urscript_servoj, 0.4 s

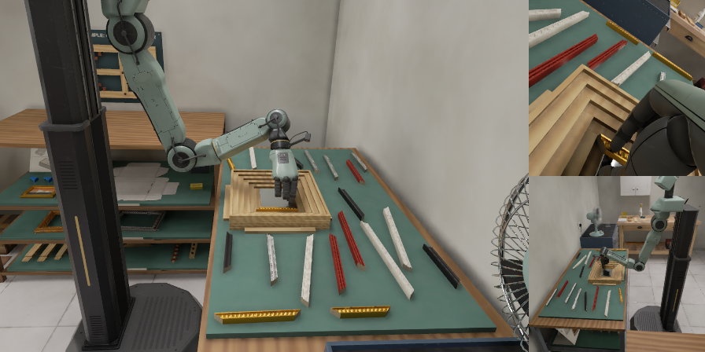R joints 3 14 104 -39 -108 75, 567 -146 60, 8 0 -100, -4 -100 0, 10, tips 20 35 148, 21 76 150, 8 52 90, -13 48 80. Torso joints 673. Base. Camera 374 -1217 614, 9 91 -40, 100 -8 4
servoj([0.0472, 0.2408, 1.8156, -0.6848, -1.8832, 1.3119])
rq_move(233)
set_thumb([0.020, 0.035, 0.148])
set_index([0.021, 0.076, 0.150])
set_middle([0.008, 0.052, 0.090])
set_ring([-0.013, 0.048, 0.080])
set_torso([0.673])
set_base([0.000, 0.000, 0.0000])

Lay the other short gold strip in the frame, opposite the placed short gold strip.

servoj([0.0454, 0.2495, 1.8369, -0.6917, -1.9073, 1.2930])
set_index([0.021, 0.077, 0.151])
set_ring([-0.013, 0.049, 0.080])
set_base([0.000, 0.000, -0.0001])
